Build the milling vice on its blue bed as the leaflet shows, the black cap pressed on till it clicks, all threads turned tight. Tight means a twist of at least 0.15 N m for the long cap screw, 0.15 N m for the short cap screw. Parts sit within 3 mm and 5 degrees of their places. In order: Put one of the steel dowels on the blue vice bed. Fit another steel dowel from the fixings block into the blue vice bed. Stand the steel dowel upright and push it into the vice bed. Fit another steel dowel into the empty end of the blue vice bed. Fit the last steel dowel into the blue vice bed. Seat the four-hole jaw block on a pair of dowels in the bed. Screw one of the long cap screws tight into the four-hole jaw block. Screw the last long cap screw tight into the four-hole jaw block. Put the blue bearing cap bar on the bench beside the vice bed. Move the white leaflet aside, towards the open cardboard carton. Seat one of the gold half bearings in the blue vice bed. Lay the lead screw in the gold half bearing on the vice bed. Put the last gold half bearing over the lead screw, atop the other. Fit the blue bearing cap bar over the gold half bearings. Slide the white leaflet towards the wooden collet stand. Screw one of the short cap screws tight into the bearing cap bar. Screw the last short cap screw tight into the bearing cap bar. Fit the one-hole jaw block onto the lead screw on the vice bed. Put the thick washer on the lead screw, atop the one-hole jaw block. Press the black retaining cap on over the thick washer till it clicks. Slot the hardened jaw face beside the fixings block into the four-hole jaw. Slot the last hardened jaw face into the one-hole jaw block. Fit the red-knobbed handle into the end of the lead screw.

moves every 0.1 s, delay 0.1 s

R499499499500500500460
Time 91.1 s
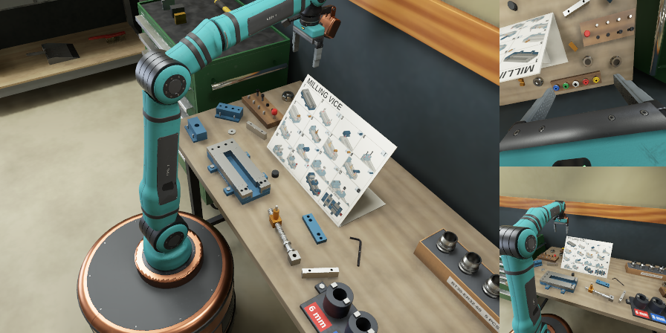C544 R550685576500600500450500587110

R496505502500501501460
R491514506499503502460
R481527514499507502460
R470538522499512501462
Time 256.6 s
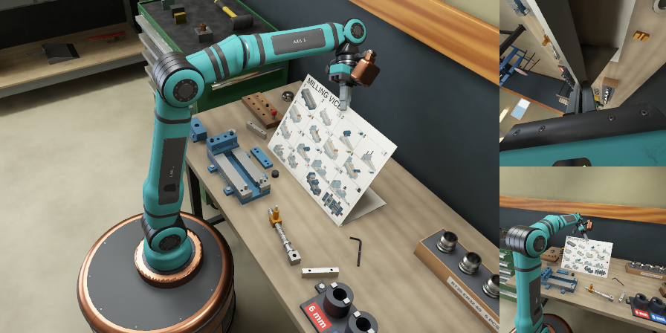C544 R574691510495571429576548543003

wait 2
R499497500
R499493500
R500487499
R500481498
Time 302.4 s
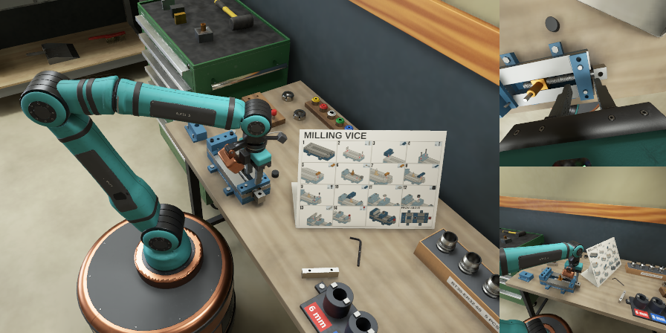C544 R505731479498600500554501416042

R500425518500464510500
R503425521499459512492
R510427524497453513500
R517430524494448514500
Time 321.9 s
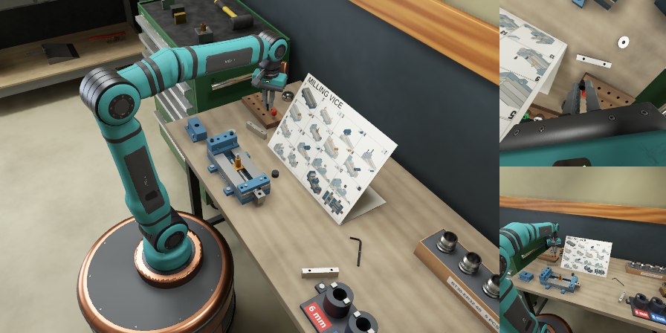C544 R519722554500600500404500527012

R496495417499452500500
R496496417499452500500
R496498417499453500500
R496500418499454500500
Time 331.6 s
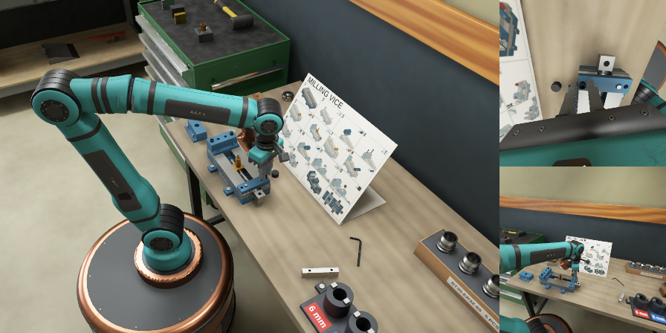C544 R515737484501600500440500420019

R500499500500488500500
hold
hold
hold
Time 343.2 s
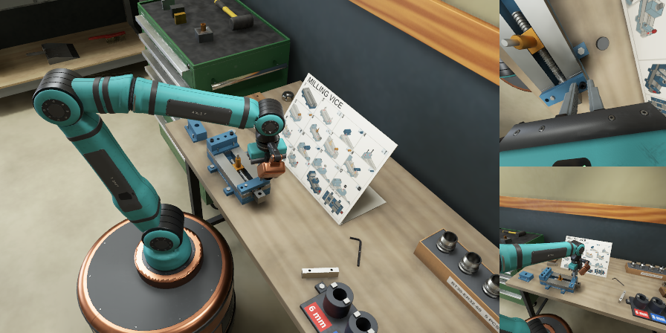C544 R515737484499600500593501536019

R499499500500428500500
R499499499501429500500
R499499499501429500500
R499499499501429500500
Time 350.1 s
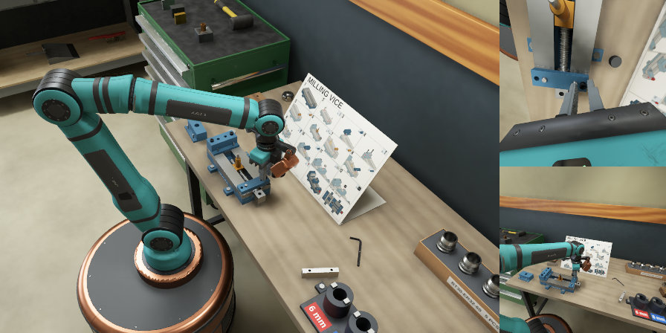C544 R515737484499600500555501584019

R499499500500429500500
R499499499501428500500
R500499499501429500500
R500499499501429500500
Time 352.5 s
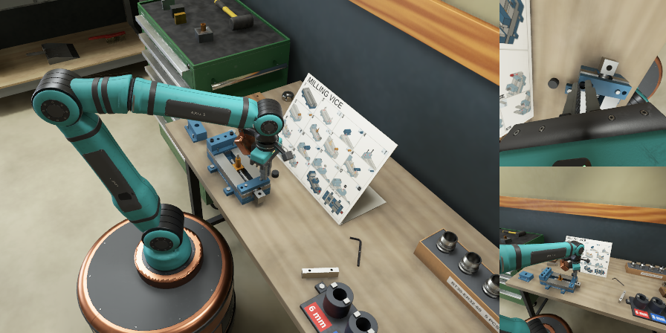C544 R515737484501600500439500421011

R499500499500569500500
R499500499500571500500
R499500499500571500500
R499500499500571500500
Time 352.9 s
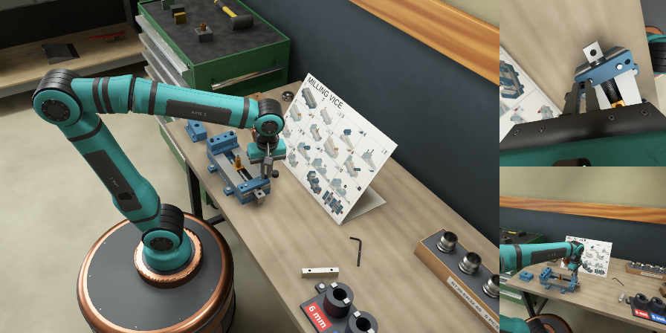C544 R515737484500600499401500487011

R499500499500571499500
R499500499500571500500
R499500499500571500500
R499500499500571500500
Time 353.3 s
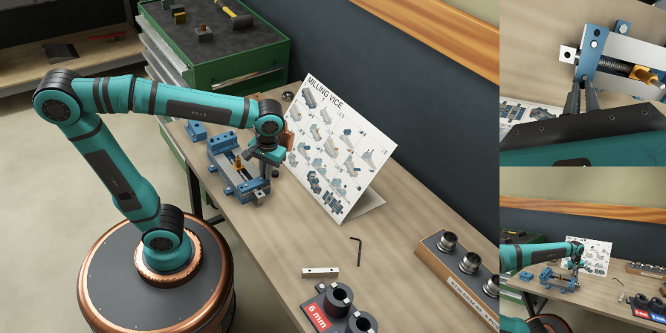C544 R515737484500600500423500563011

R499500500499571500500
R499500500499571500500
R499500500499571500500
R499500500500571500500
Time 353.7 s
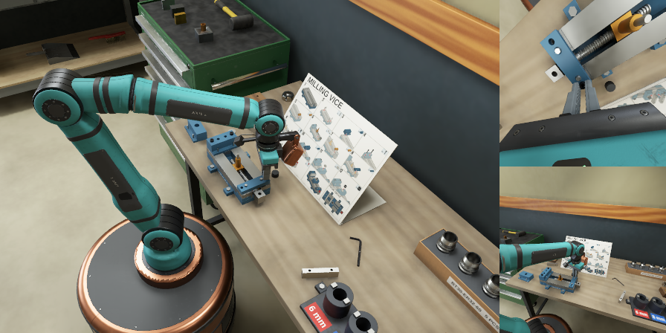C544 R515737484499600500493500600011

R499500500500571500500
R499500500500571500500
R499500500500571500500
R499500500500566500500
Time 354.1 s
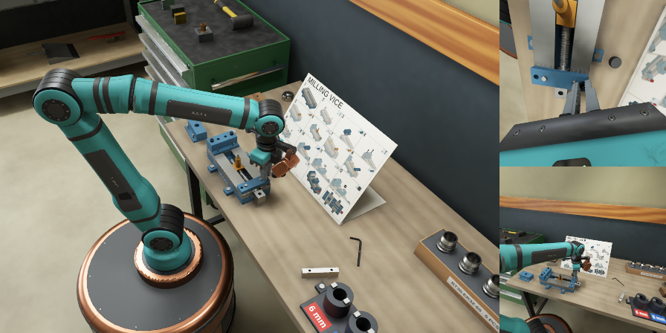C544 R515738484500600500568500573011

R499500500500546500500
hold
hold
R499500500500502500500
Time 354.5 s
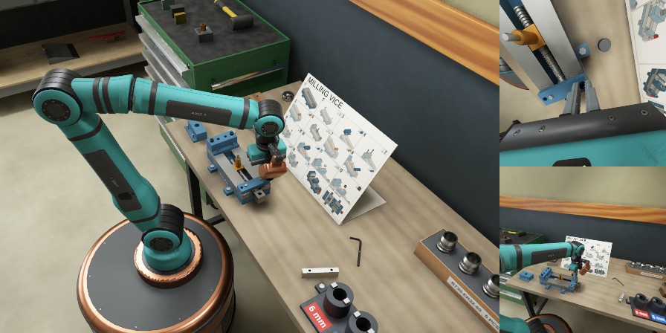C544 R515738484500600501595500531011

hold
hold
R499500500500504500500
R499500500500523500500
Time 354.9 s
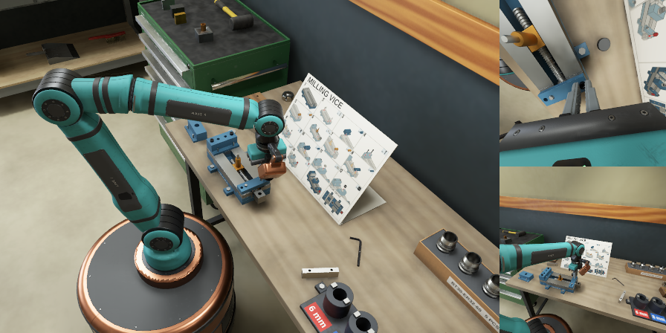C544 R515738484500600501595500530011

R500500500500545500500
R500499500500561500500
R500499500500567500500
R500499500500553500500
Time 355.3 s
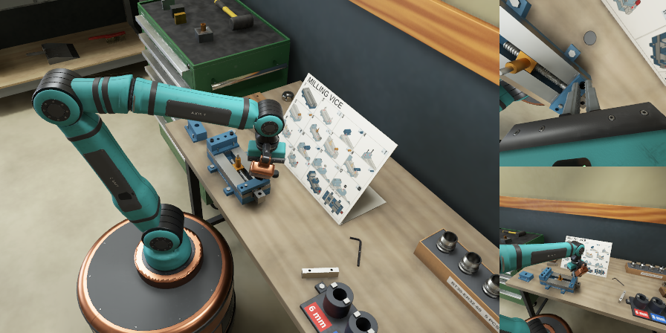C544 R515738484500600501598500482011

R500499499500532500500
hold
hold
hold
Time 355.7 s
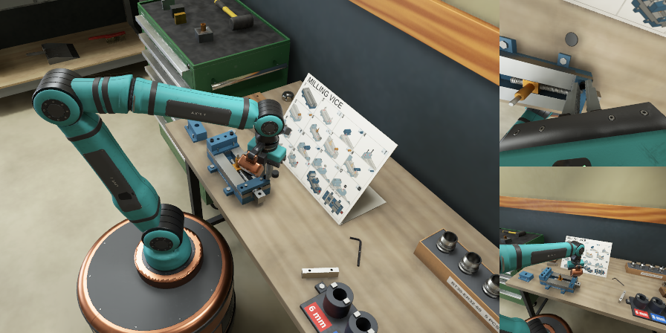C544 R515738484500600501585500447012

hold
R500499499500500500511
hold
hold
R499499500
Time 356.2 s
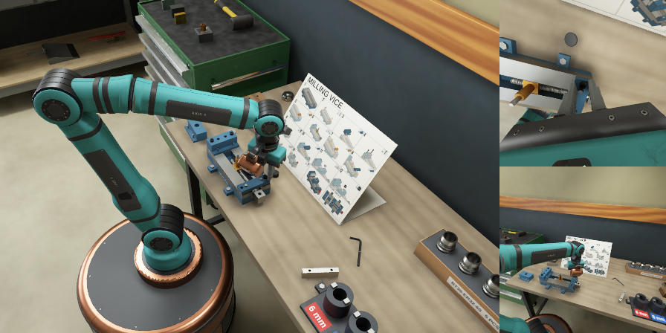C544 R515738484500600501584500446023

hold
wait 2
R499493505500498500500
R499488514500495500500
R496483532500485500500
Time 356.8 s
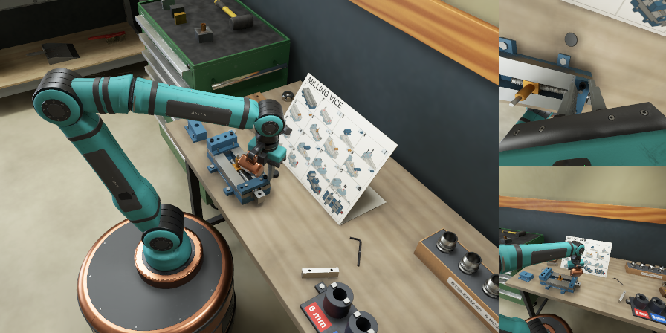C544 R515737484500600500585500447023

R493483549500474500500
R487485562500463500500
R481489569500456500500
R477492572501450500500
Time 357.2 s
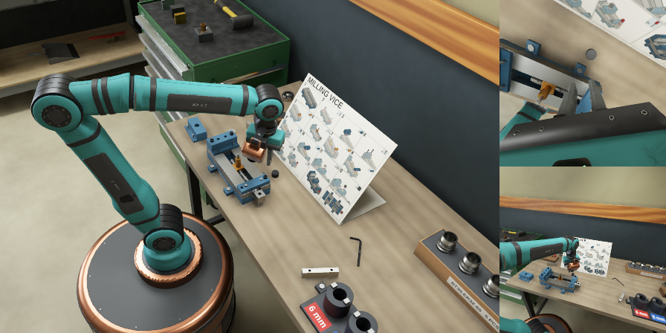C544 R513732498500600500595500469023

R475494573501447500505
R475495574501444500500
R475496576501442501500
R478497578501439501500
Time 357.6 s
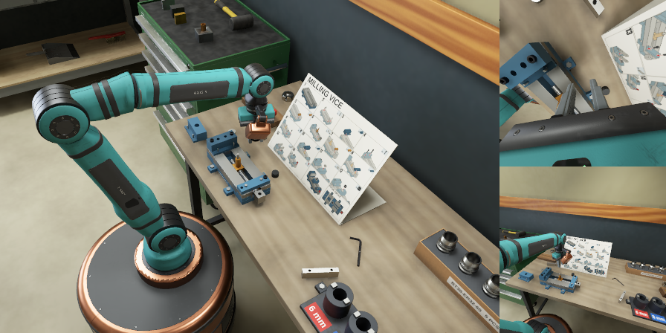C544 R506730522500600499596500527028

R482498581501436501500
R490499583502435501500
R501502583501434501500
R516504580501436501500
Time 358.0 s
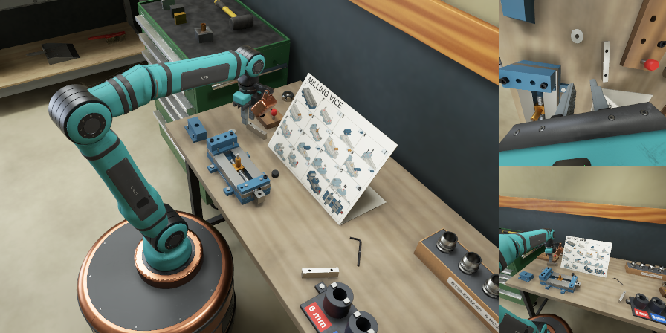C544 R501729548500600499555501583028

R532508574501438500500
R545512564502444500500
R555516551502451500500
R552519537501462500500
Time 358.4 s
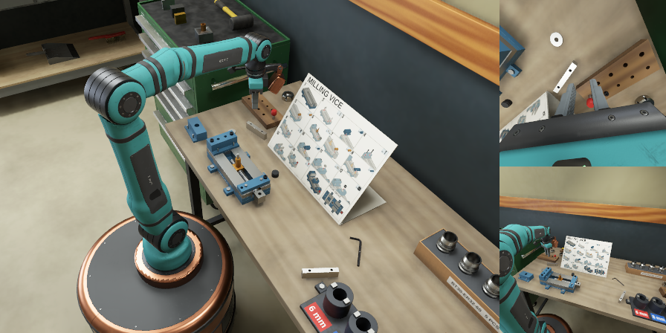C544 R509732573500600499487501599028

R541521524501475500500
R526517514501486500500
R513510506
hold
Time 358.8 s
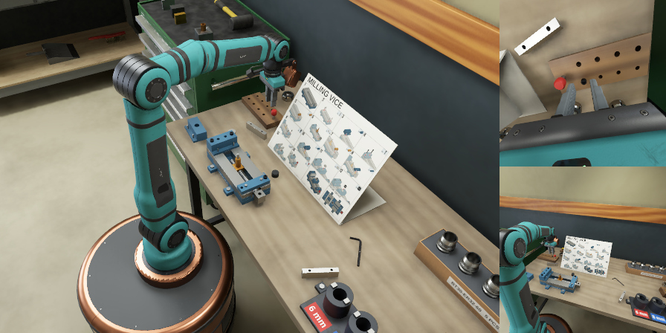C544 R524738584500600499454500589028

hold
hold
R500506500
R500513500
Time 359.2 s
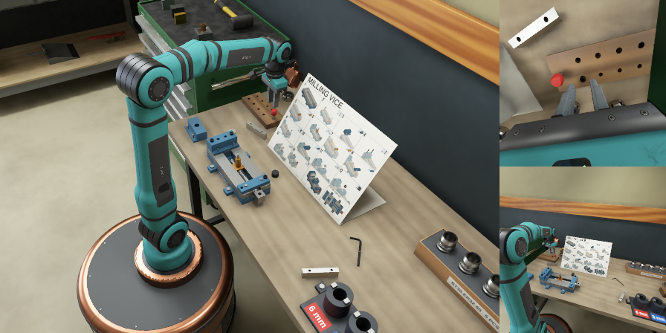C544 R525739584500600500452500588028

R500519500
R499520499
R499515499
R499509499
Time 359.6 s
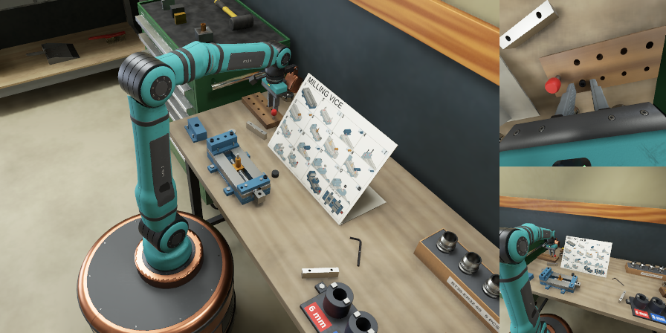C544 R525746584500600500452500588028

hold
R500501499
hold
R500499499500500500472
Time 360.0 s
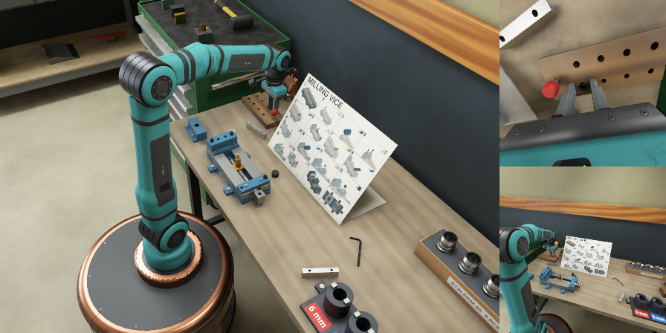C544 R525748584500600500452500588028

hold
hold
hold
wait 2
R499489499
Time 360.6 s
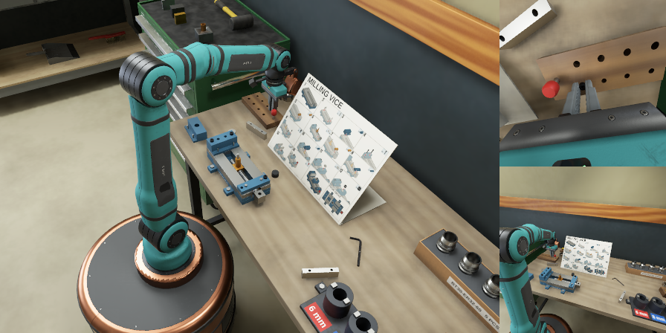C544 R525748584500600500452500588012

R499477499500499500500
R498460494500495500500
R497449486500490500500
R493446470500481500500
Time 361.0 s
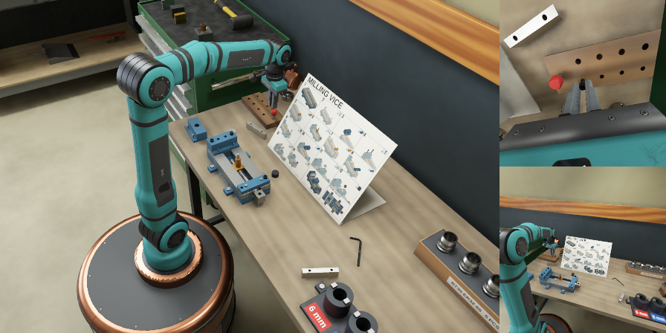C544 R525740583500600500450500587012

R488451454500474500500
R484460440500468500500
R482469431500465500500
R481477427499463500500
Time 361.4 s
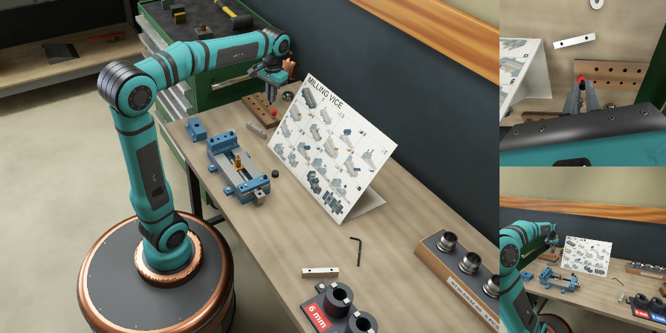C544 R521724569500600500427500568012

R480483424499462500500
R480488424499461500500
R480491423499460500500
R480493423499459500500
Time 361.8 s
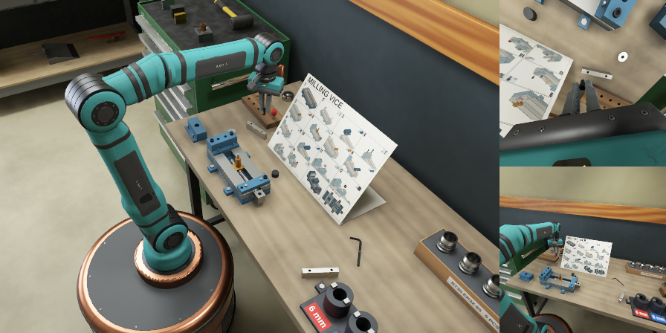C544 R515719544500600500405500530012

R480495423499459500500
R480496423499460500500
R480498423499460500500
R480500424499461500500
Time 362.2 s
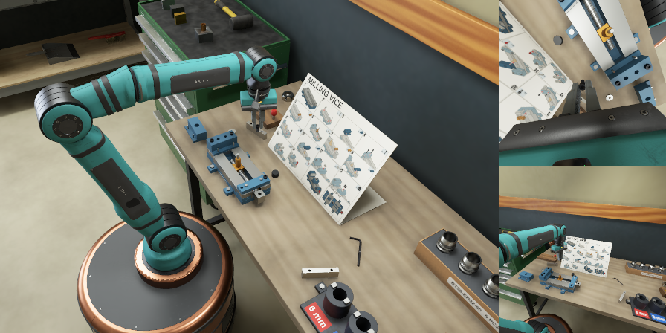C544 R508717518500600500401500484012

R481502426499463500500
R481505429499466500500
R482506432499468500500
R484511436499470500500
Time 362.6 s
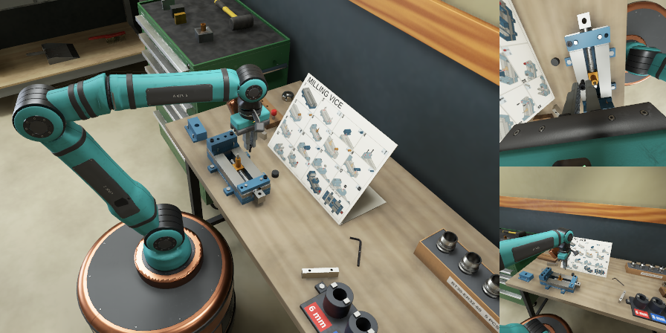C544 R501718494500600501417501444012

R485518440498471500500
R488525451498476500500
R492527468498484500500
R496523483499491500500
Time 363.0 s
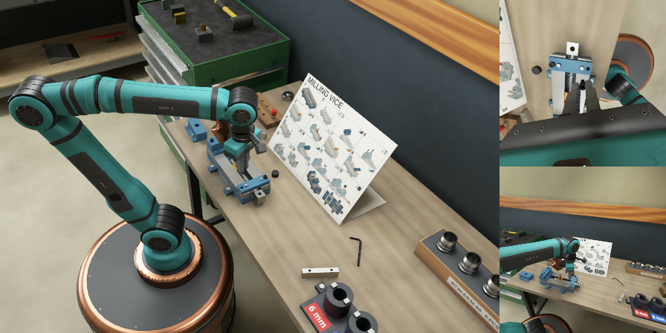C544 R496724476500600501438501421012

hold
hold
hold
hold
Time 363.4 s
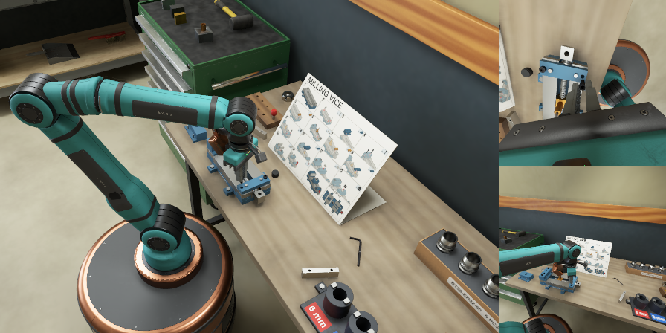C544 R496729473500600500443500418012

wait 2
R500504499
R500508499
R500511500
R500511500
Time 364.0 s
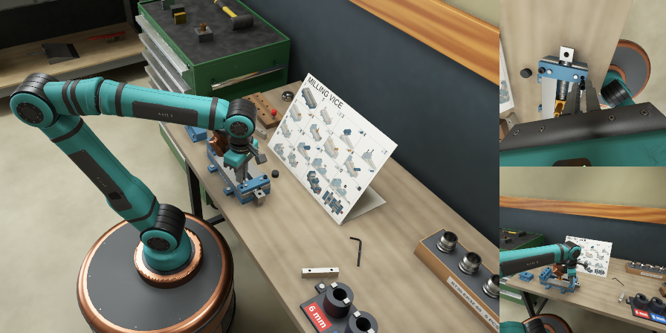C544 R496730473500600500442500418012

R500510500
R500510499
R500510499
R500511499
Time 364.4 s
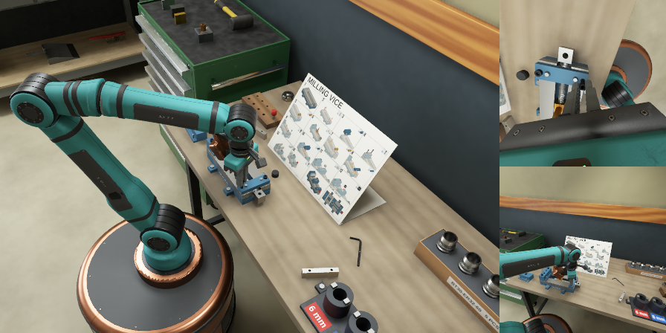C544 R496734473500600500442500418012

R500510500
R500508500
hold
hold
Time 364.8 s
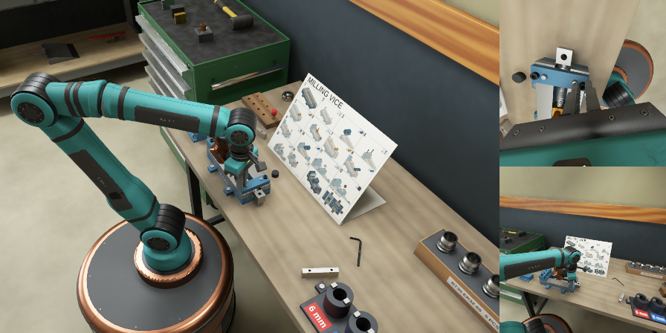C544 R496737473500600500442500418012

hold
R500501499500503500500
R500501499500510500500
R500501499500529500500
R500501499500548500500
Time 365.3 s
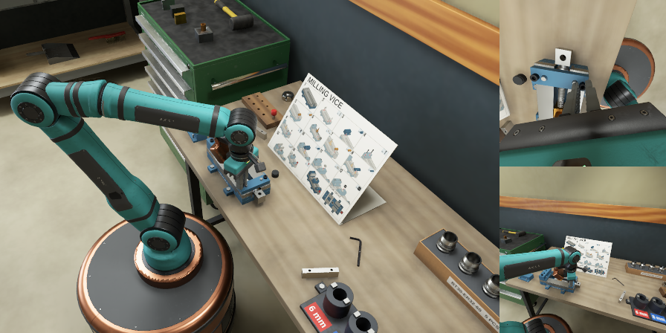C544 R496737473500600500437500422012

R500501499500563500500
R500501499500569500500
R500501499500571500500
R500501499500572500500
